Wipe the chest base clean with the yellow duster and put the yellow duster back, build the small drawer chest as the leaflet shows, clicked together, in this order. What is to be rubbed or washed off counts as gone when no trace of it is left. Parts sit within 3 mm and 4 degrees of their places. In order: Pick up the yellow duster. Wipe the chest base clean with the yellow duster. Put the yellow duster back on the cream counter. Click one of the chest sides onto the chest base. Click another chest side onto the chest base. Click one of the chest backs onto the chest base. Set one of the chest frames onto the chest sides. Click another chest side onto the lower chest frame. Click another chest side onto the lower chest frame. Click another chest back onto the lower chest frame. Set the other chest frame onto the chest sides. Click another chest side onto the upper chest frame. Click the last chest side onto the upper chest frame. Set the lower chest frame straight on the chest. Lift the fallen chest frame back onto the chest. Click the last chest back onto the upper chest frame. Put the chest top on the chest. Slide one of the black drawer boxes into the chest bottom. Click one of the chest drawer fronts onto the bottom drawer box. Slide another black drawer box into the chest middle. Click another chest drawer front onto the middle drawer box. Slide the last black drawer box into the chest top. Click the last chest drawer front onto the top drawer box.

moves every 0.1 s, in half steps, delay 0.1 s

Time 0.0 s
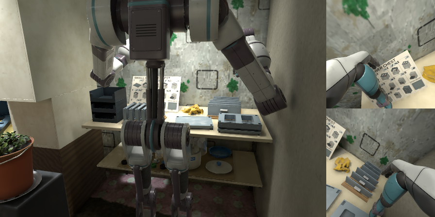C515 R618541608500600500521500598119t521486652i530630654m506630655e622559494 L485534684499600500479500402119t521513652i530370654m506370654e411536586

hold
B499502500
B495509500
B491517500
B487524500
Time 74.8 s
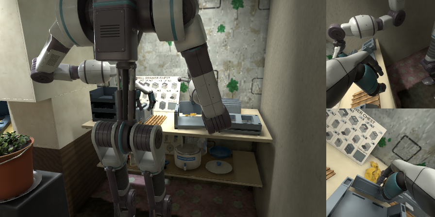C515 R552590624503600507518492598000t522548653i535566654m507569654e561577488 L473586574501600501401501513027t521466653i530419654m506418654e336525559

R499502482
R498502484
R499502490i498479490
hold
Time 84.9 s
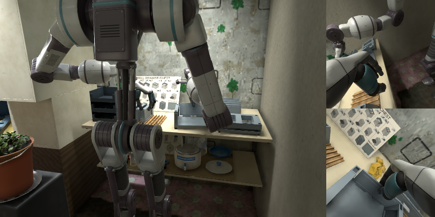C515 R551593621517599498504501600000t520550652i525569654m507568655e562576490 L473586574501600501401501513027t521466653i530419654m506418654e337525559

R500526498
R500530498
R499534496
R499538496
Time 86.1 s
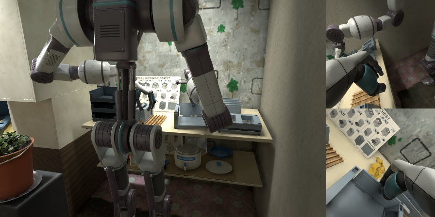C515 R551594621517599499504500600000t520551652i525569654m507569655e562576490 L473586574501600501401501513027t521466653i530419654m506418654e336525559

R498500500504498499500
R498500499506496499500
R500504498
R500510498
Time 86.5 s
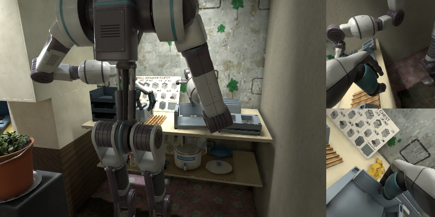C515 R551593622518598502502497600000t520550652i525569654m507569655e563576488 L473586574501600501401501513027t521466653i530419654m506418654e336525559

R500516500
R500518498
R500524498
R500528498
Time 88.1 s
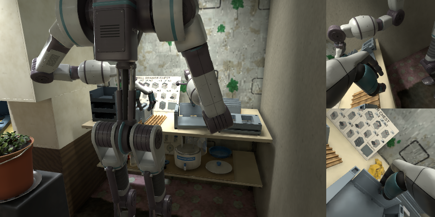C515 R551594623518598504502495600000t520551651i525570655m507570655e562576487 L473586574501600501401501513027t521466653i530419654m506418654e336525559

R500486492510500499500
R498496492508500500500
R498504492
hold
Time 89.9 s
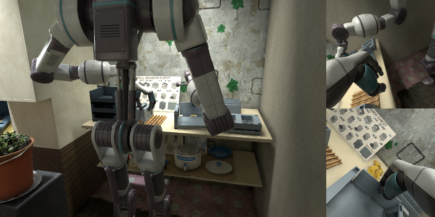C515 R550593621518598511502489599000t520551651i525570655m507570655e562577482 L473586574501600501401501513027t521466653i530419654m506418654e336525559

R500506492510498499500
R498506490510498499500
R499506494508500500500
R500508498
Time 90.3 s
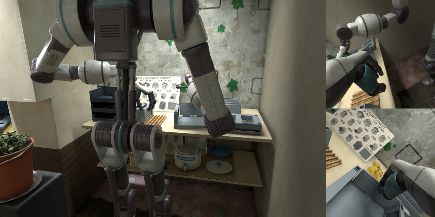C515 R550594620518597517502482598000t520551651i525570655m507570655e562578477 L473586574501600501401501513027t521466653i530419654m506418654e336525559

R500512500502500500500
R500518500
R500522498
R500526498
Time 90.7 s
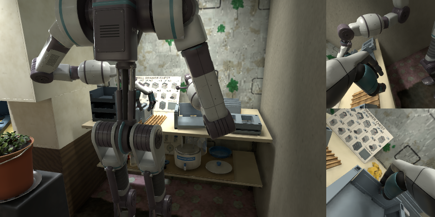C515 R550594620518596519502480598000t519552651i525570655m507570655e561578476 L473586574501600501401501513027t521466653i530419654m506418654e337525559

R500532500
R502536500
R502540500 L501500504
R502544500
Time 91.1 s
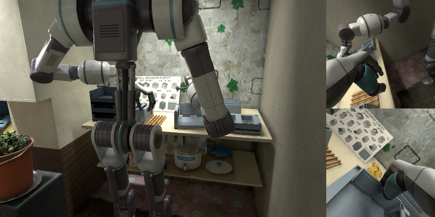C515 R550594620518596520502479598000t519552651i524570655m506570655e561578475 L472587573501600501401501513027t521466653i530419654m506418654e337525559

R501502504500500500500 L503502505
R503502503498500500500 L503500505
hold
hold
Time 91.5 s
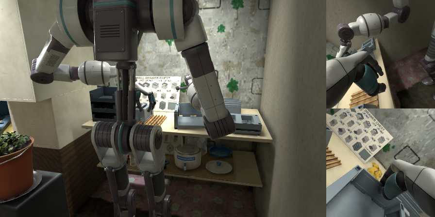C515 R550594620518596520501480598000t519552651i525570655m507570655e561579476 L473587574501600501401501513027t521466653i530419654m506418654e336525559

hold
hold
R500498502t506528488i504477491m500487494
R501492504502500500500t505526489i504479491m500488494
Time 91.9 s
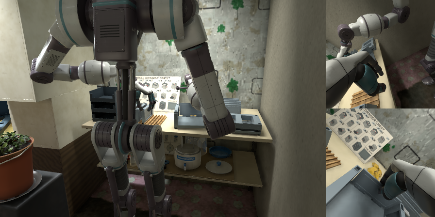C515 R550594620518596520502480598000t520551651i525570655m506570655e561578476 L473586574501600501401501513027t521466653i530419654m506418654e336525559

R502492500506500500500t505525490i504480492m500489495
R500496494508500500500t504524490
Ri502481492 L500502498
Rt503523490
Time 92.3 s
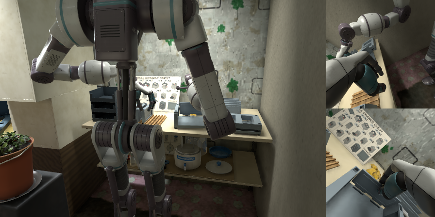C515 R550592620518595524501476597000t521551652i528570655m506570655e561579474 L473586574501600501401501513027t521466653i530419654m506418654e336525559

hold
R500504500500498500500
Ri501482493m500490495
hold
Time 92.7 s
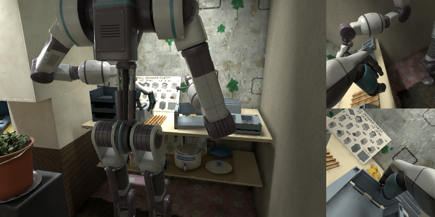C515 R551592620518595524501475597000t521551652i529570655m506570655e562578473 L473587574501600501401501513027t521466653i530419654m506418654e336525559

Rt502522491
hold
hold
R500502500496502501500
R500504500492504500500
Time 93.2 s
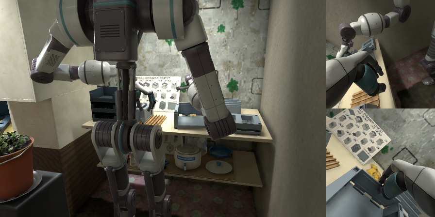C515 R551592620518595524501476597000t522551652i530570655m505570655e561578474 L473587574501600501401501513027t521466653i530419654m506418654e336525559

R500502500490504501500
R500504500490502501500
R500502500
hold
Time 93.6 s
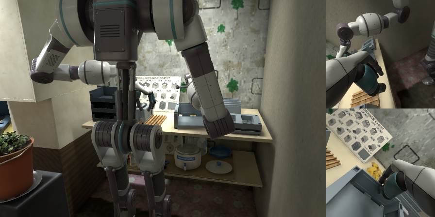C515 R551593620518597517503482598000t522551652i530570655m505570655e561578477 L473587574501600501401501513027t521466653i530419654m506418654e336525559

hold
hold
Rt500522490
Rm502490495
hold
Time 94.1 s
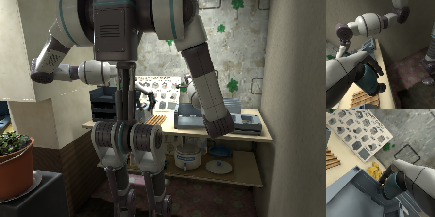C515 R551593620518597517503482598000t522550652i530570655m506570655e561578477 L473587574501600501401501513027t521466653i530419654m506418654e336525559

Rt500523491
hold
Rm500491496
hold
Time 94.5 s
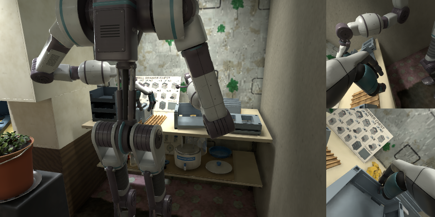C515 R551593620518597517503482598000t522550652i530569655m507570655e561578477 L473587574501600501401501513027t521466653i530419654m506418654e336525559

R500498500
hold
hold
hold
R500500502498506500500
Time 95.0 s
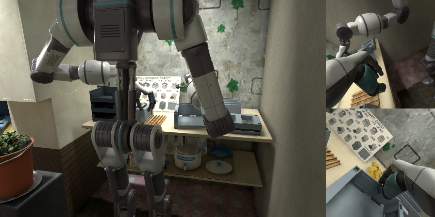C515 R551593620518597517503482598000t522550652i530569655m507570655e561578477 L473587574501600501401501513027t521466653i530419654m506418654e336525559

R500500502496510499500
R500500502496508499500
hold
hold
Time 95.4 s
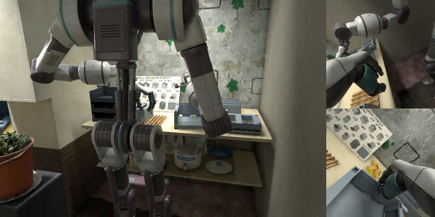C515 R551593620519597514508484598000t522550652i530569655m507570655e559579479 L473587574501600501401501513027t521466653i530419654m506418654e336525559

hold
hold
hold
R498502500501500498500
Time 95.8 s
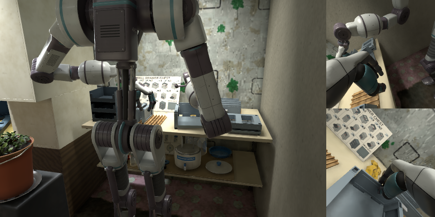C515 R551593620519597514508484598000t522550652i530569655m507570655e559579479 L473587574501600501401501513027t521466653i530419654m506418654e336525559

R498502500503500497500
hold
hold
hold
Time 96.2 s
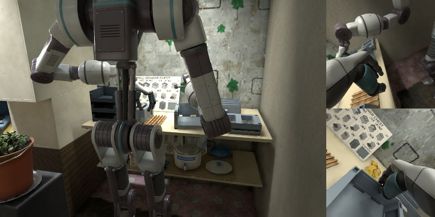C515 R551593620521597515507483598000t522550652i530569655m507570655e558579479 L473587574501600501401501513027t521466653i530419654m506418654e336525559

R500502500
Rt500524490
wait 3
R501500498
R501502498
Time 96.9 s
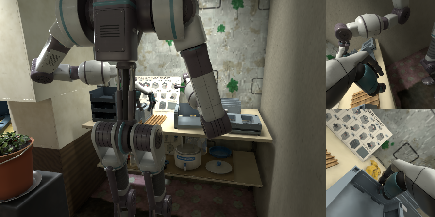C515 R551593620521597515507483598000t522551652i530569655m507570655e558579478 L473587574501600501401501513027t521466653i530419654m506418654e336525559

R501504498
R500506500
R500508500
R500508500
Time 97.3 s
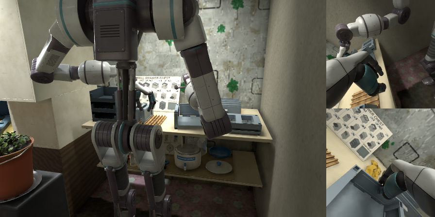C515 R551594620521597515507483598000t522551652i530569655m507570655e558579478 L473587574501600501401501513027t521466653i530419654m506418654e336525559

hold
hold
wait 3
R500504500
R500510500
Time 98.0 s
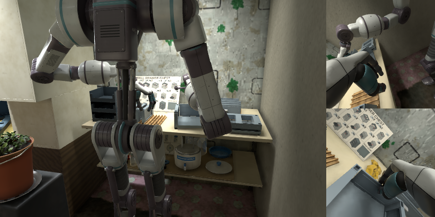C515 R551595620521597515507483598000t522551652i530569655m507570655e558579478 L473587574501600501401501513027t521466653i530419654m506418654e336525559

R500512500
R500514500
R500518500
R500522500
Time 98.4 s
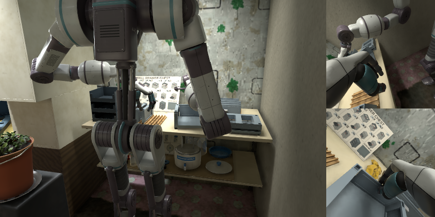C515 R551596620521596516507482598000t522551652i530570655m507570655e558579477 L473587574501600501401501513027t521466653i530419654m506418654e337525559

R502526500
Rt502522491m499489495
hold
hold
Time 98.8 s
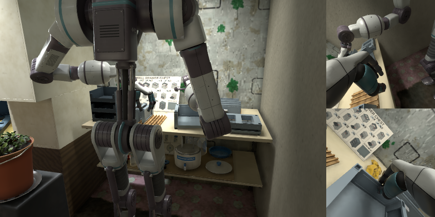C515 R551596620521596516507482598000t522551652i530570655m506570655e558579477 L472587573501600500401501513027t521466653i530419654m506418654e337525559

hold
R502518500t501512495i499490496m501494497
R502512500t500501500i500499500m500499500
Rt500499500i500501500m500501500
hold
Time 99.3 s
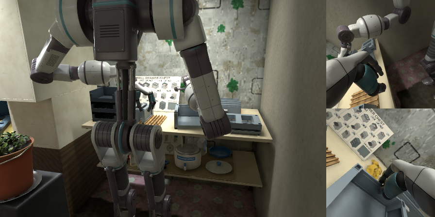C515 R551597620521597516507483598001t521550652i530572656m505572656e558580477 L473587574501600500401501513027t521466653i530419654m506418654e336525559

R502506500t500499500
R502498500i500500499m500501500
R500488500t500496500i500504500m500504500
R500474500t500491500i500506499m501506499
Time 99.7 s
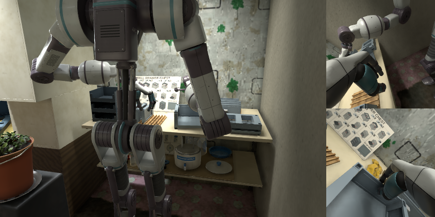C515 R551597620521597515507483598005t521548652i530573655m505574656e558579477 L473587574501600501401501513027t521466653i530419654m506418654e336525559

R500452500500504500500m501504499
R502434501498510500500t500494501i500502500m500501499
R512418514497526505500t500498501i500499500
R523414527496542507500m500499500e463494588
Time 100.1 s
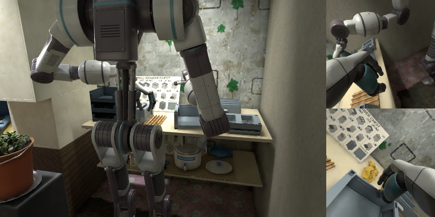C515 R552583621521597513516483597017t521540653i530577655m506577655e556579484 L473586574501600501401501513027t521466653i530419654m506418654e336525559

R533424541494550510500e483480605
R541440549494554510500e501470609
R548458552496550507500e519464598
R546468550498544507500e518464586
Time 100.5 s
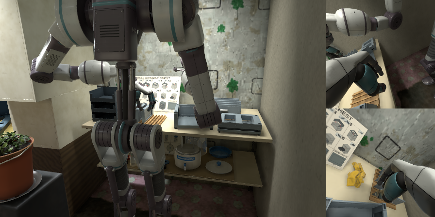C515 R560570630516599503551489585016t521540653i530576654m506577655e555574505 L473587574501600501401501513027t521466653i530419654m506418654e337525559

R541474541499534504500e509470568
R531480533499524504500e514474548
R522486523500514502500e524478531
R516488514500510500500e525482518
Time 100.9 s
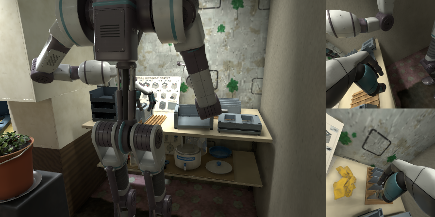C515 R567565637513599500567491574016t521540653i530576654m506577655e558568517 L473587574501600501401501513027t521466653i530419654m506418654e337525559

Re514492507
R503498503
R500502500
hold
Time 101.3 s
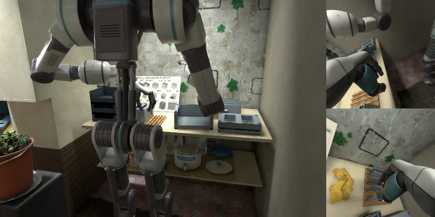C515 R568565638513599500568491572016t521540653i530576654m506577655e560567518 L473587574501600501401501513027t521466653i530419654m506418654e337525559

B499500499
B495501491
B488504477
B478507460
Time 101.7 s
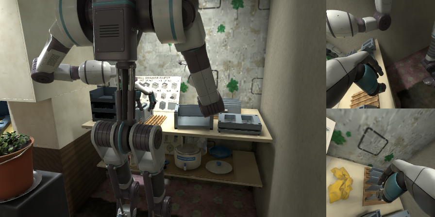C515 R572566634513599499570491570016t521540653i530576654m506577655e560567513 L475587572501600500401501516027t521466653i530419654m506418654e338525561

B470509446
B464511436
B462512430
B461513429
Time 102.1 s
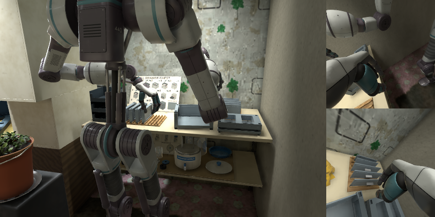C515 R589565600513599497582491557016t521540653i530576654m506577655e556567484 L482587557501600501406500533027t521466653i530419654m506418654e346525570

B464512432
R499502503500500500500 B468510441
B475508453
B483505468
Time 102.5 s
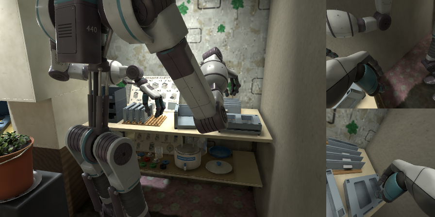C515 R600565565512599495590491542016t521540653i530576654m506577655e547567457 L487586541501600501413500549027t521466653i530419654m506418654e355525579

B492502484
hold
hold
hold
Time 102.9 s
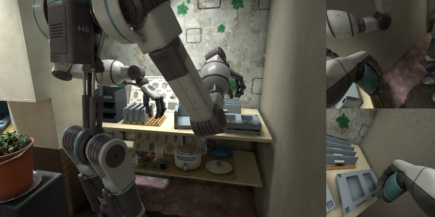C515 R602565560512599495592491539016t521540653i530576654m506577655e546567453 L488587540501600500414500551027t521466653i530419654m506418654e357525580

hold
hold
R499482511t500497500i500503500m500502500
R499472528502502499500t500494500i500506500m500506500
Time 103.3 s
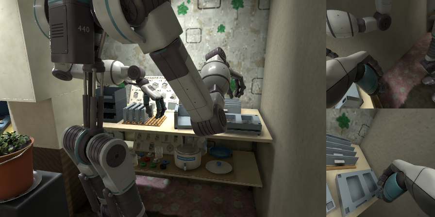C515 R601564560512599495592491539017t521539653i530577654m506577655e546566454 L488587539501600500414501551027t521466653i530419654m506418654e357525580

R496460551503504500500t500491500i500509500m500509500e510474555
R491454567501506502500t500489500i500510500m500511500e532454564
R489438587501508502500e535440587
R490430599501510502500
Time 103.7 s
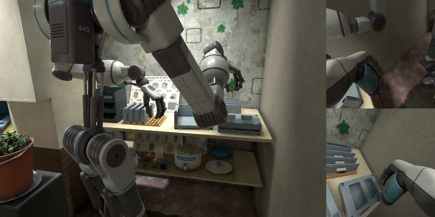C515 R600553574512599495593491535039t521528653i530587654m506588655e551558468 L488586540501600501414500551027t521466653i530419654m506418654e357525580

R485432605500510503500
R486428609501510502500
R486428609501512502500
R486432609503512500500
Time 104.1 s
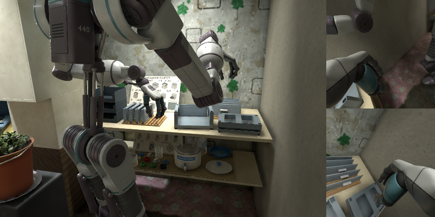C515 R598539597509599494596493527042t521527653i530589654m506589655e549542493 L488587540501600500414500551027t521466653i530419654m506418654e357525580

R486434609503512500500e490400599
R486438612503514500500e512378584
R487440614504514502500e524358577
R489448610504514502500e515348572
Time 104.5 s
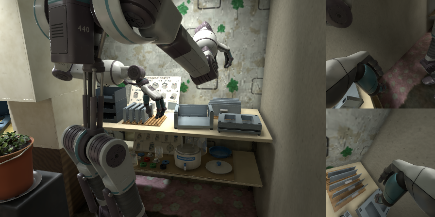C515 R595526620507600494598494517042t521527653i530589654m506589655e550516512 L488587540501600501414500551027t521466653i530419654m506418654e357525580

R492466597504512502500e493360566
R495480582506510501500e476380557
R499506554506510501500e478422537
R507530525506508501500e492466516
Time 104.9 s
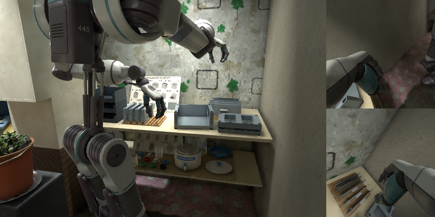C515 R593521637506600494600495508042t521527653i530589654m506589655e546490525 L488587540501600500414501551027t521466653i530419654m506418654e357525580

R517558492504508502500e525512486
R524572466504510502500e555536460
R528590438504514502500e570562440
R527596424504516505500e566580428
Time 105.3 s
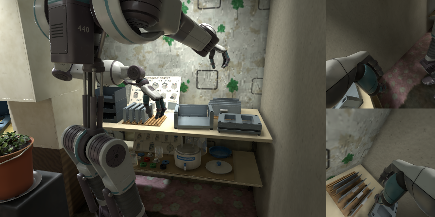C515 R597536631505600496600495500042t521527653i530589654m506589655e554496519 L488587539501600500414501551027t521466653i530419654m506418654e357525580

R528596415504514505500e557586423
R525596412502514503500e548586422
R526592409502514503500
R527594408501514504500
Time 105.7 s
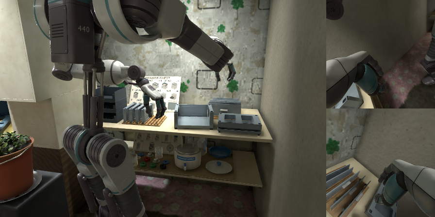C515 R603555614503600499599497490042t521527653i530589654m506589655e565514502 L488587539501600500414501551027t521466653i530419654m506418654e357525580

R530592405500514503500
R529588407500512503500
R527588408501512502500e528558415
R527586408501512502500
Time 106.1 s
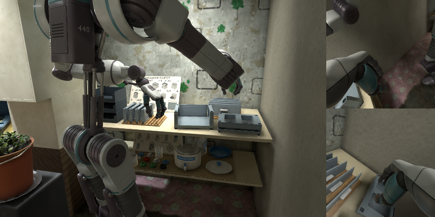C515 R608574594502600500598498480042t521527653i530589654m506589655e571528484 L488587539501600500414501551027t521466653i530419654m506418654e357525580

R525580412501510502500
R524572423501508502500
R517560441
R511548461498504501500
